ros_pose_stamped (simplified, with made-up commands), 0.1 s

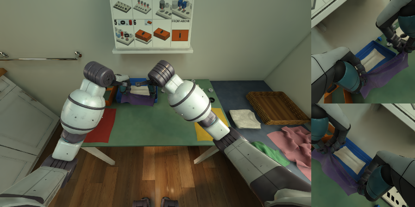R 644 19 190, -1 0 -100, 98 19 -1, 0, tips 21 38 152, 29 57 153, 7 59 152. L 644 181 191, -1 0 -100, -98 19 1, 0, tips 24 -55 150, 30 -76 153, 6 -70 153. Base. Head 0 52. Camera 170 0 693, 61 0 -79, 0 -100 0
right_pose: {position: {x: 0.6438, y: 0.0194, z: 0.1903}, orientation: {x: -0.636, y: -0.772, z: 0.006, w: 0.004}}
right_gripper: {position: 0.0000}
right_thumb: {thumb_x: 0.0212, thumb_y: 0.0385, thumb_z: 0.1523}
right_index: {index_x: 0.0294, index_y: 0.0569, index_z: 0.1529}
right_middle: {middle_x: 0.0068, middle_y: 0.0594, middle_z: 0.1522}
left_pose: {position: {x: 0.6437, y: 0.1806, z: 0.1914}, orientation: {x: 0.637, y: -0.771, z: -0.002, w: 0.002}}
left_gripper: {position: 0.0000}
left_thumb: {thumb_x: 0.0238, thumb_y: -0.0545, thumb_z: 0.1497}
left_index: {index_x: 0.0301, index_y: -0.0756, index_z: 0.1533}
left_middle: {middle_x: 0.0061, middle_y: -0.0695, middle_z: 0.1534}
base: {forward: 0.0000, left: 0.0000, turn_left: 0.000}
head: {pan: -0.002, tilt: 0.909}

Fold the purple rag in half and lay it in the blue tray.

right_pose: {position: {x: 0.6544, y: 0.0383, z: 0.1903}, orientation: {x: -0.636, y: -0.771, z: 0.004, w: 0.003}}
right_thumb: {thumb_x: 0.0244, thumb_y: 0.0617, thumb_z: 0.1444}
right_index: {index_x: 0.0286, index_y: 0.0440, index_z: 0.1472}
right_middle: {middle_x: 0.0062, middle_y: 0.0569, middle_z: 0.1503}
left_pose: {position: {x: 0.6534, y: 0.1997, z: 0.1911}, orientation: {x: 0.637, y: -0.771, z: -0.001, w: 0.001}}
left_thumb: {thumb_x: 0.0241, thumb_y: -0.0682, thumb_z: 0.1440}
left_index: {index_x: 0.0296, index_y: -0.0644, index_z: 0.1494}
left_middle: {middle_x: 0.0064, middle_y: -0.0628, middle_z: 0.1503}
base: {forward: -0.0001, left: 0.0000, turn_left: 0.000}
